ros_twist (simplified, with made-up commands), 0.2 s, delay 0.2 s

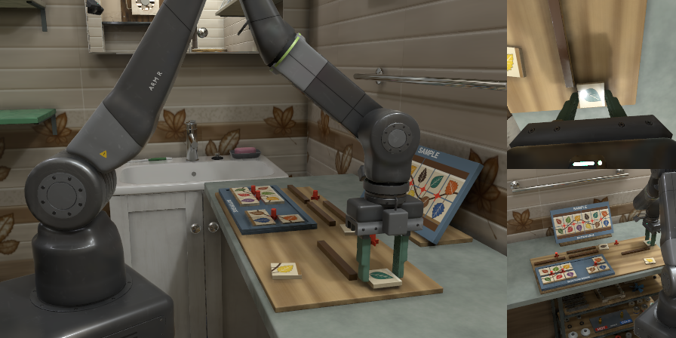R 427 -344 883, 0 0 -100, 89 -45 0, 50. Base. Camera -188 -773 1215, 62 76 -22, 77 -63 -1

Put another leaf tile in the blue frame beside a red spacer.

twist: {linear: {x: 0.030, y: 0.094, z: 0.087}, angular: {x: 0.00, y: 0.00, z: 0.00}}
gripper: {position: 0.049}
cmd_vel: {linear: {x: 0.000, y: 0.000}, angular: {z: 0.00}}
